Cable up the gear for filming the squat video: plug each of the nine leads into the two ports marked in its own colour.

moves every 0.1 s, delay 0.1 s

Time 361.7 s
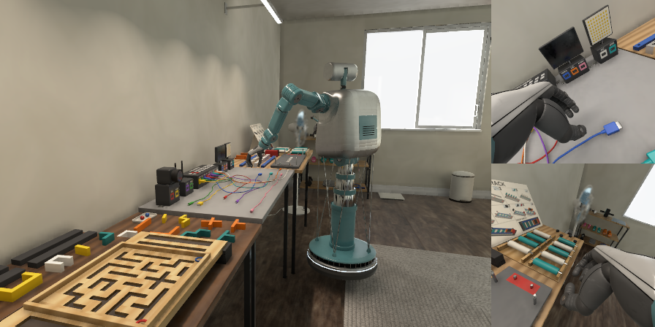C510 R642564919459591511527500596009t518530606i518564608m506543574e714558865 L519594737507598518597498477028t515475624i521432625m504432625e566488692

L507511497496509501500
L504507498498506500500
L502503499
hold
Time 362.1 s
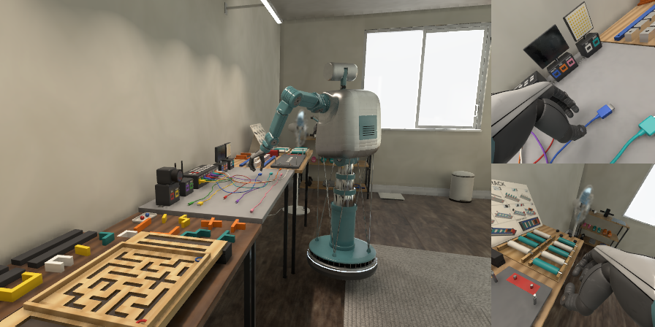C510 R642564919459591511527500596009t518530606i518564608m506543574e714558865 L522598736507599512594497466028t515475624i521432625m504432625e566490692

L500500500
hold
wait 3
L501502504
L502505508
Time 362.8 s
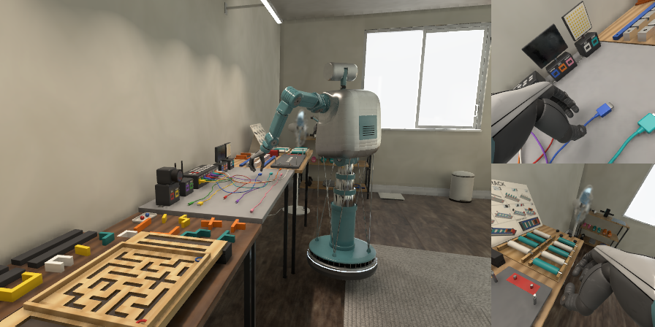C510 R642564919459591511527500596009t518530606i518564608m506543574e714558865 L522599736507599512594497466028t515475624i521432625m504432625e566490692

L504509514
L505512518500499500500
L505513519
L504513516
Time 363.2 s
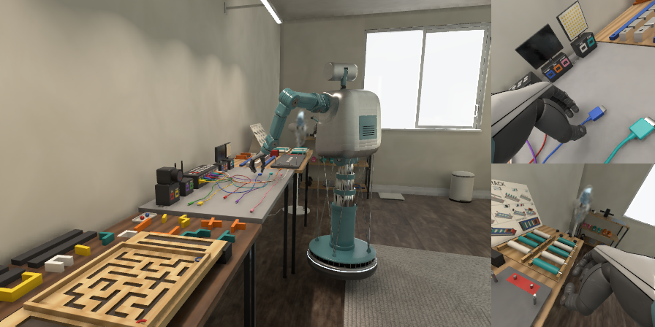C510 R642564919459591511527500596009t518530606i518564608m506543574e714558865 L523603742507599512594497467028t515475624i521432625m504432625e561494696

L503511511
L502509506500500501500
L501507502
L500505501
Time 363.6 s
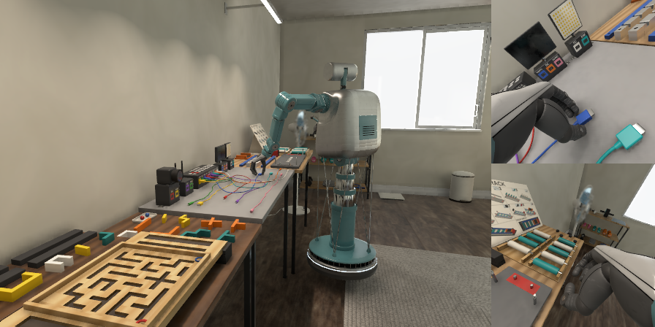C510 R642564919459591511527500596009t518530606i518564608m506543574e714558865 L524607746506599512594498467027t515475624i521432625m504432625e558497698

L501504500
hold
Lm501498502
Lm501497502
Lt500497500i500502500m500499502
Lt500495500i500505500m500502502
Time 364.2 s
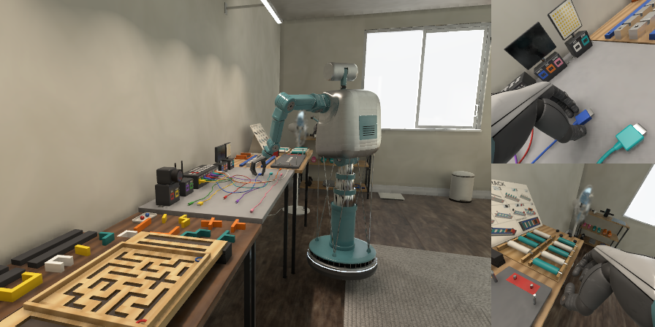C510 R642564919459591511527500596009t518530606i518564608m506543574e714558865 L524607746505599512594499467026t515474624i521432625m504433624e558497699

Lt500495500
Lt500495500i500505500m500503501
Lt500496500i500505500m500503501
L503504500t500498500i500503500m500504501
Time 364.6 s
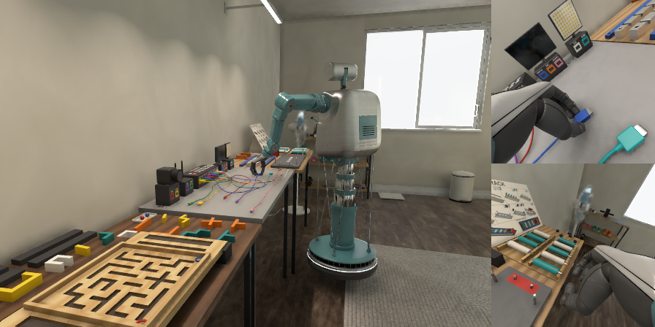C510 R642564919459591511527500596009t518530606i518564608m506543574e714558865 L524607746505599512594499467017t515469625i521437626m504436624e558497699

Lt500501500i500499500
Lm500504501
Lm500504501
hold
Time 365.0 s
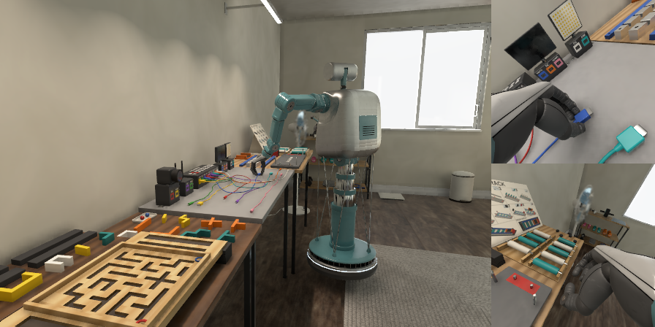C510 R642564919459591511527500596009t518530606i518564608m506543574e714558865 L524607746505599512594499467017t515470625i521436626m504440625e558497699

Lm500504501
Li500501500
Lm500504501
Lm500503501
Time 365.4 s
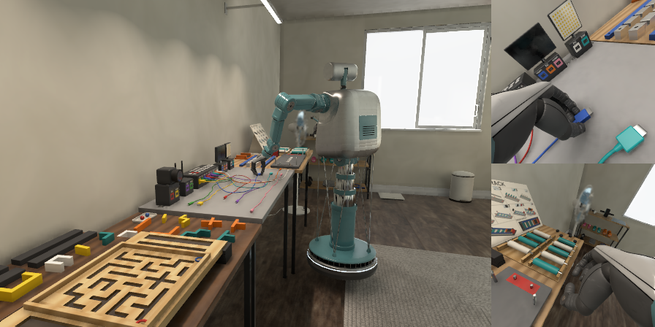C510 R642564919459591511527500596009t518530606i518564608m506543574e714558865 L524607746505599512594499467015t515470625i521437626m504444624e558497699

Lm500504501
Lt500493498i500504499m500499500
Lt501484495i499510497m500501499
Lt502476492i499514495m500504498
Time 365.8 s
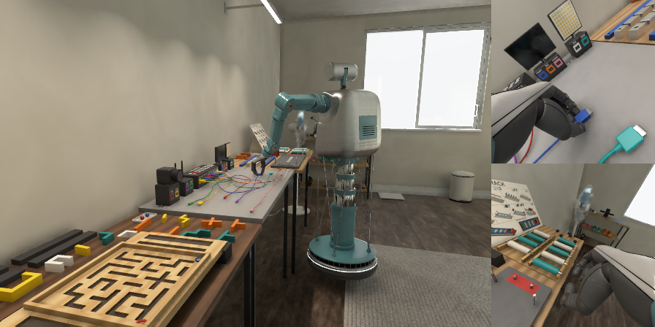C510 R642564919459591511527500596009t518530606i518564608m506543574e714558865 L524607746505599512594499467012t515468624i521438625m504445624e558497699

Lt502476492i499515495m500506498
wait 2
L501502499t502477491i499516494m500507498
L501501499
L501497499
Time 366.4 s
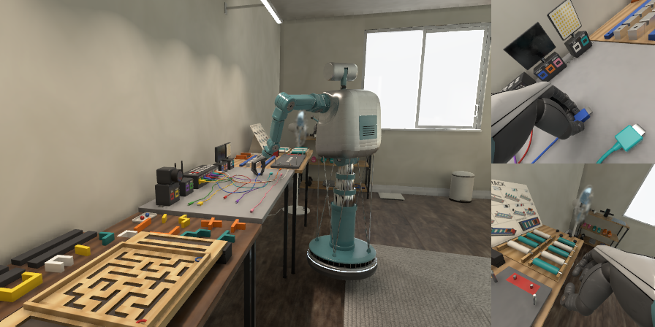C510 R642564919459591511527500596009t518530606i518564608m506543574e714558865 L524607747506599512594499467010t515466624i520438626m504445624e558497699

L501492499
L500486499t502480493i500515495m501506497
L501483500t502484495i500513496m501505498
L500485500
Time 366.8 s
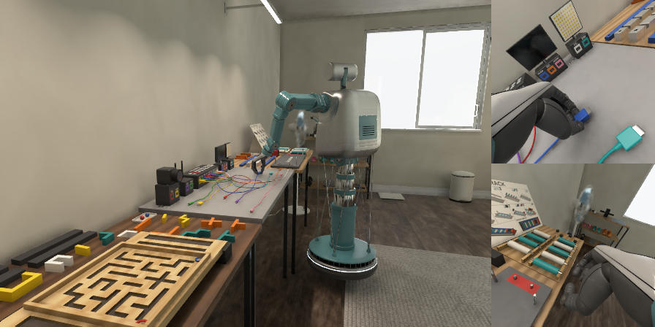C510 R642564919459591511527500596009t518530606i518564608m506543574e714558865 L524602746506599512594498467010t515467624i520438626m504445625e561493696

L500490500
L500495500t502482494
hold
hold
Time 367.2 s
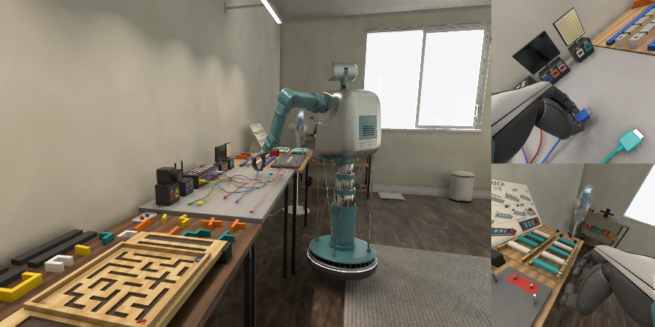C510 R642564919459591511527500596009t518530606i518564608m506543574e714558865 L525599746507599512594498467010t515467624i520438626m504445625e562491695

hold
hold
hold
L500500499
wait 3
L499498500500498500500
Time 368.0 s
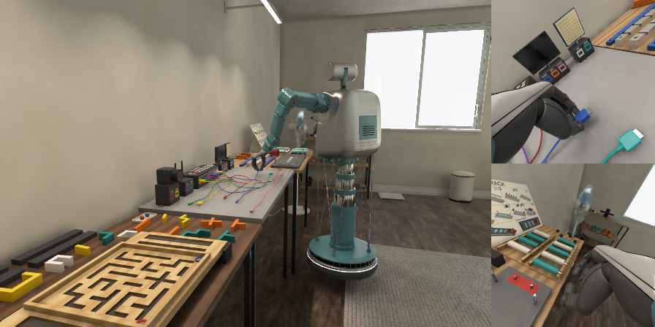C510 R642564919459591511527500596009t518530606i518564608m506543574e714558865 L525599746507599512594498467010t515467624i520438626m504445625e562491695

L497496500500495500500
L495492499501492499500
L494488499501488499500
L492486500502485500500
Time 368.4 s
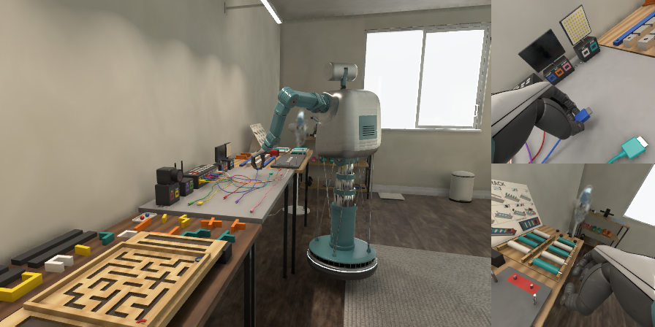C510 R642564919459591511527500596009t518530606i518564608m506543574e714558865 L522595746505599515598497481010t515467624i520438626m504445625e562489695

L491486501502483500500
L490487500502482501500
L491489499502481501500
L491491500502481500500
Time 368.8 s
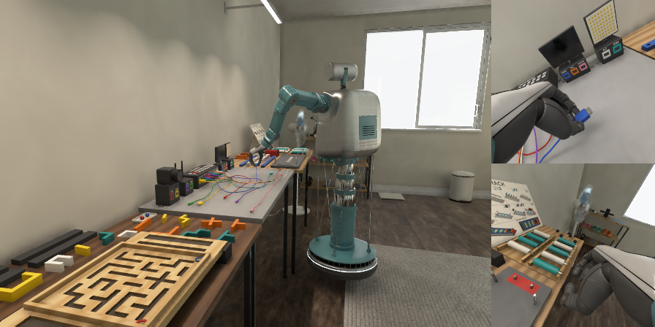C510 R642564919459591511527500596009t518530606i518564608m506543574e714558865 L518590746500598519600498508010t515467624i520438626m504445625e563488695

L491492500501481500500
L490493500501482501500
L491494500501482501500
L490496501501482500500
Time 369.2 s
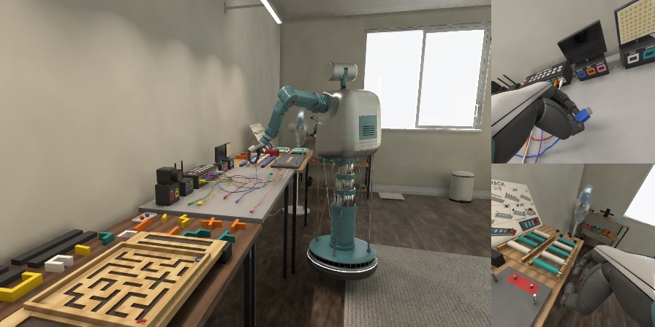C510 R642564919459591511527500596009t518530606i518564608m506543574e714558865 L514587746495598520595499532010t515467624i520438626m504445625e561489696

L490499500500481500500
L489501500500481501500
L489502501499481501500
L489502501499482500500
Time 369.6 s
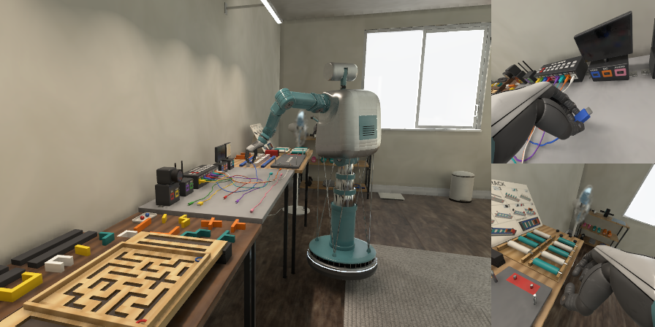C510 R642564919459591511527500596009t518530606i518564608m506543574e714558865 L509587746489598517580499559010t515467624i520438626m504445625e557494700

L489502501500482500500
L488503500500481500500
L488504500499481500500
L485506501498482499500
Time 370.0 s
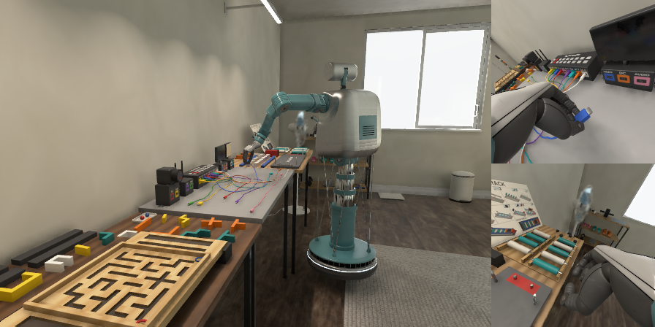C510 R642564919459591511527500596009t518530606i518564608m506543574e714558865 L505589746485598513564499577010t515467624i520438626m504445625e552498706

L483508501498482499500
L480511501499483499500
L478512502499485498500
L479513502499488498500t502481494m500506498
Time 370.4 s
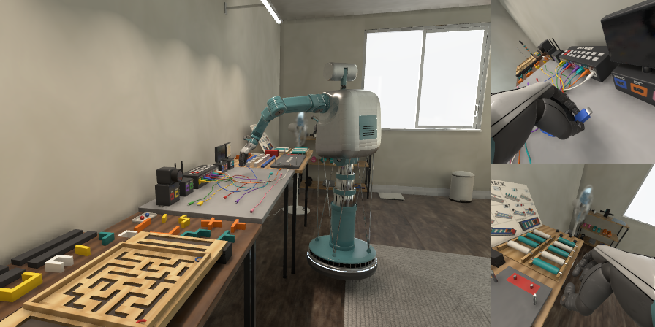C510 R642564919459591511527500596009t518530606i518564608m506543574e714558865 L495594746486599507541499591010t515467624i520438626m504445625e546504716

L481512503499492499500t502479493i500515495m500507497
L484511503499496500500t503477491i500516494
L487509503t502482494i500513495m501506497
L491506502
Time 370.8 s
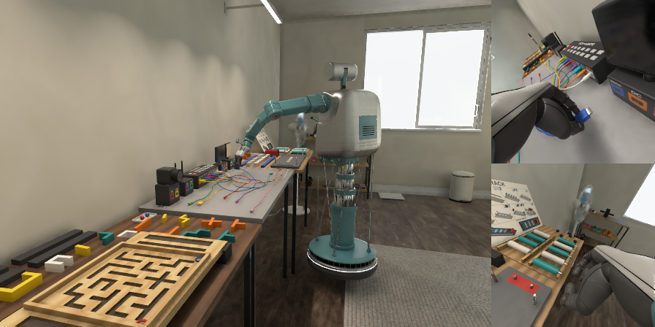C510 R642564919459591511527500596009t518530606i518564608m506543574e714558865 L489598747486599505535500593010t515467624i522439626m504445625e543509723

L495504501i499513496
L498502501
hold
L500500500
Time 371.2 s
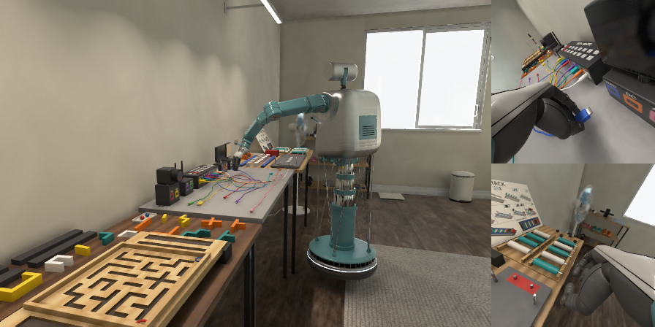C510 R642564919459591511527500596009t518530606i518564608m506543574e714558865 L488599748486599505536500593010t515467624i521439626m505445625e543509725

hold
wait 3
L495500502500499500500
L489500503501498500500
L482499506501497500500
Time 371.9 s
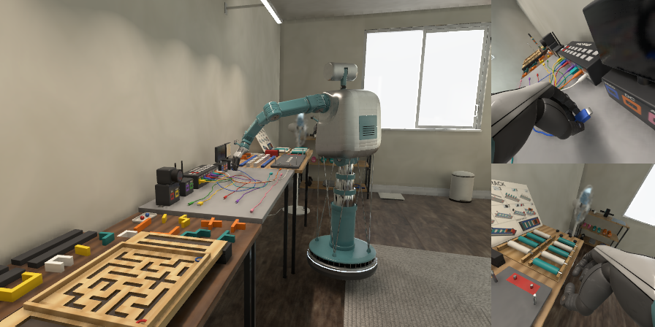C510 R642564919459591511527500596009t518530606i518564608m506543574e714558865 L485599748485599506534500594010t515467624i521439626m505445625e542510726

L477499507501496501500
L477500507501497501500
L480500506501498501500t502481493
L486499504t502482494
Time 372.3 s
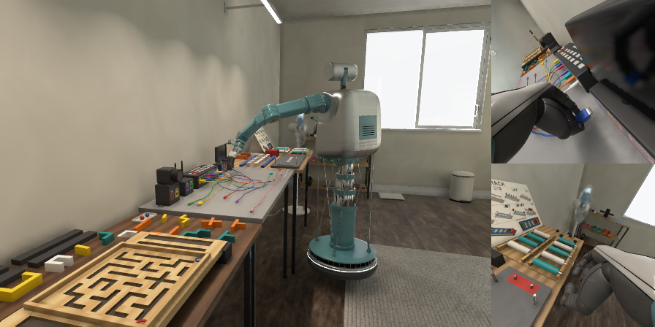C510 R642564919459591511527500596009t518530606i518564608m506543574e714558865 L476599751485599506530499595010t515467624i521439626m505445625e541514734

L491499503500499500500
L493500502
L495501502
L496500500
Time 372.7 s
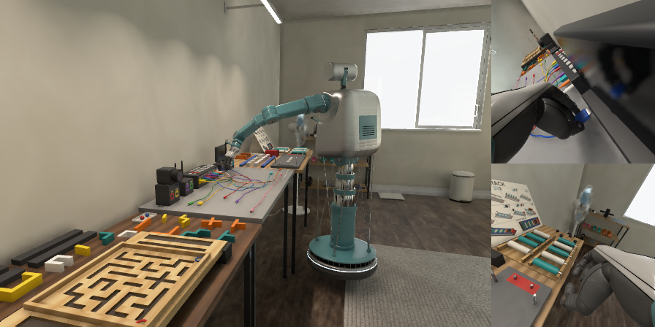C510 R642564919459591511527500596009t518530606i518564608m506543574e714558865 L474599752485599506529499596010t514467624i521439626m505445625e540515737

L496500501t503480493i499514495m500507497
Lt503477492i499516494m500508497
Lt504475490i499517493m500509496
Lt504475491
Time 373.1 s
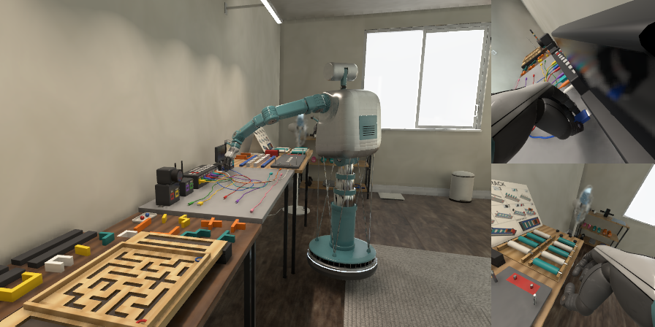C510 R642564919459591511527500596009t518530606i518564608m506543574e714558865 L473599752485599506529499596010t513467624i521439626m504444625e540515738

hold
L498499502
hold
hold
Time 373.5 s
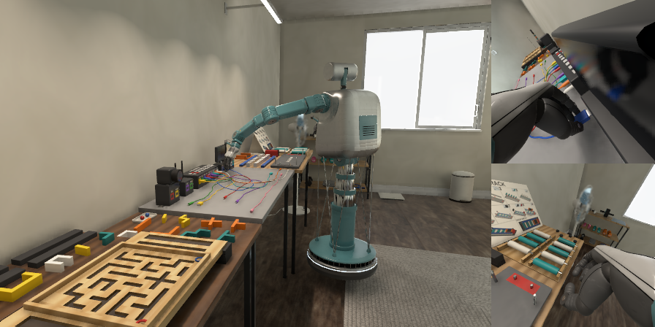C510 R642564919459591511527500596009t518530606i518564608m506543574e714558865 L473599752485599506529499596010t513467624i521439626m504445625e540515738

L498499503500499501500
L498498504500498501500
L497498504501498501500
L496498505501498501500
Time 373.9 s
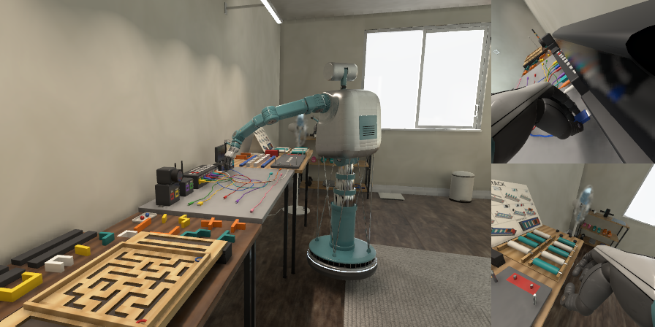C510 R642564919459591511527500596009t518530606i518564608m506543574e714558865 L473598752485599505526499597010t513467624i521439626m504445625e540516739

L496498505501498501500
L495498506501498501500
L494499506501498501500
L494499506
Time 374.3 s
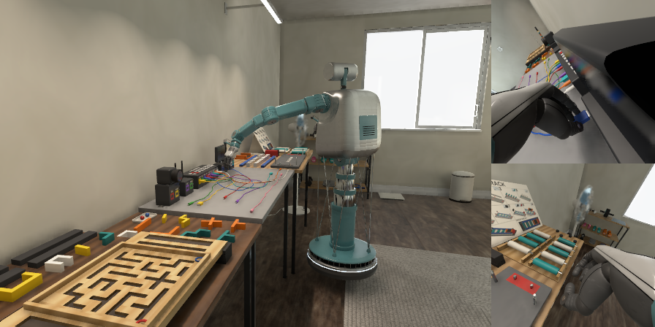C510 R642564918459591511527500596009t518530606i518564608m506543574e714558865 L473598752485599504523499597010t512467624i521439626m504444625e540517741

L495499506501500501500
L495499506
hold
hold
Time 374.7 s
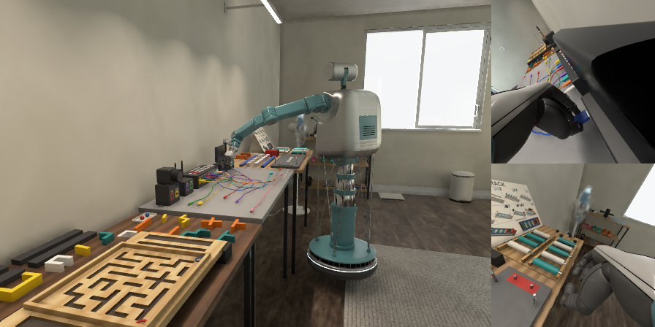C510 R642564918459591511527500596009t518530606i518564608m506543574e714558865 L473598752485599504522500598010t512467624i521439626m504444625e540517741

hold
L494499506502501501500
L493499506
L492499507503501501500
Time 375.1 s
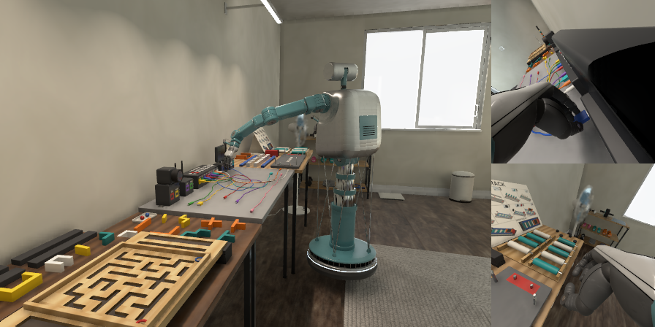C510 R642564918459591511527500596009t518530606i518564608m506543574e714558865 L472598753485599505522499598010t512467624i521439626m504444625e540517742

L492500507
L491500508502501502500
L490499508501501503500
L490499509
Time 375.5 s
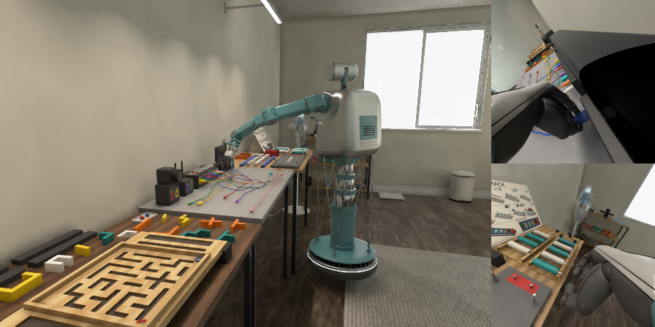C510 R642564918459591511527500596009t518530606i518564608m506543574e714558865 L471598753485599505522498598010t512466624i521439626m504444625e540517743

L491500508
L492498508501501502500
hold
hold
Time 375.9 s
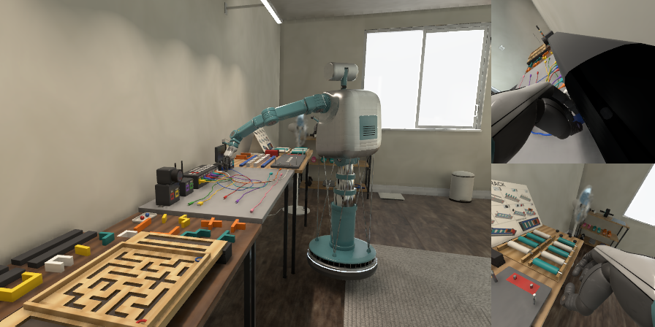C510 R642564918459591511527500596009t518530606i518564608m506543574e714558865 L471598753485599504521499598010t511466624i521438626m503443626e540518744

hold
hold
L496499504t506479492i499516494m501508496
L499500500t505490496i500508497m501501498
L501500499t504502499i500499499m500493499
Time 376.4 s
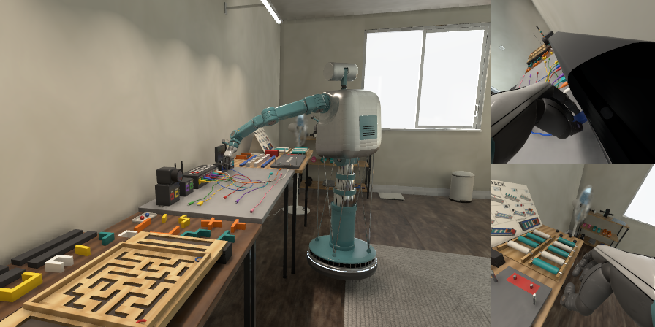C510 R642564919459591511527500596009t518530606i518564608m506543574e714558865 L471598753484599505522499598010t512466624i521438626m504443625e540517742

L502499498t503506500i500496499m500491500
L501499498t502506501i500496500m500490501
Lt501506501i500497500m500495501e499496499
L501499499t500502500i500499500m500499500
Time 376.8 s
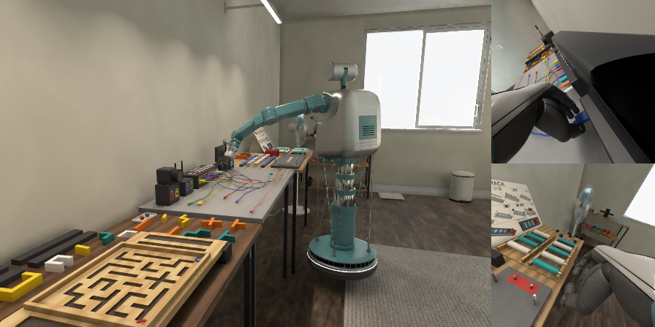C510 R642564919459591511527500596009t518530606i518564608m506543574e714558865 L472598752483598506523498597025t515473625i521434625m504433625e540516740

L502497500
L504494499t500499500
L507490498
L511484496500501500500
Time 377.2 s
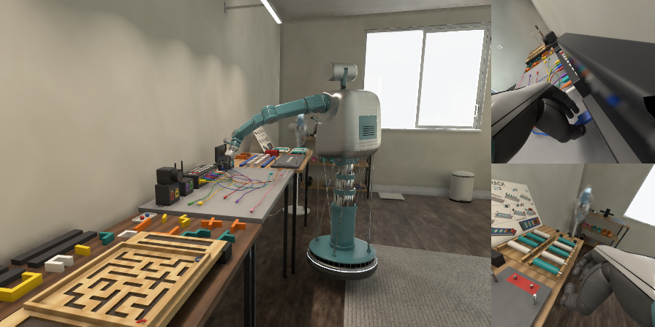C510 R642564919459591511527500596009t518530606i518564608m506543574e714558865 L473596752483598506523498597024t515473624i521434625m504434625e540514737

L516480496501502501500
L521476494501505504500
L525474492501508506500
L526472492502511508500
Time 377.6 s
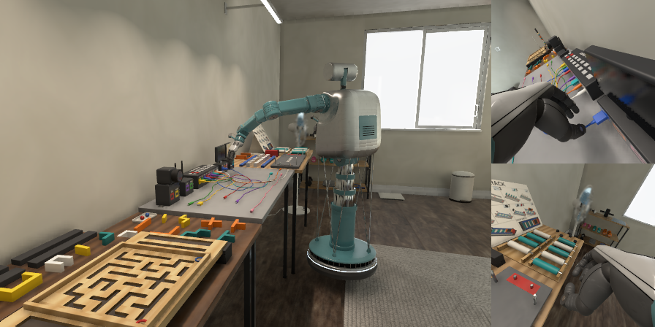C510 R642564919459591511527500596009t518530606i518564608m506543574e714558865 L483584749477597509532499595024t515472624i521434625m504434625e543506722

L527472492504513509500
L527472492504514509500
L527471492505515509500
L527471493506515510500
